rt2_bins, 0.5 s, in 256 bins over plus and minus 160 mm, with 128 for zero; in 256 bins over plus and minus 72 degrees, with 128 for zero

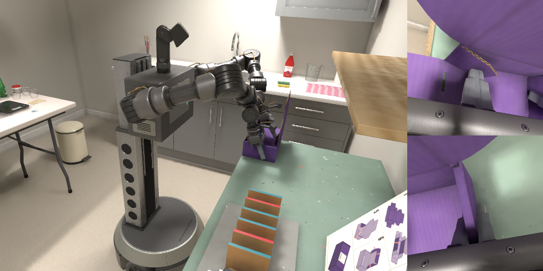R 557 -11 883, 41 -1 -91, -1 -100 1, 9. L 582 178 905, 60 -37 -71, -13 -92 37, 0. Base. Camera 651 -1079 1491, -30 84 -45, 93 36 5

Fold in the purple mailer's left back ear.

0 128 128 128 128 128 128 255 127 134 131 127 132 127 255 128 128 128
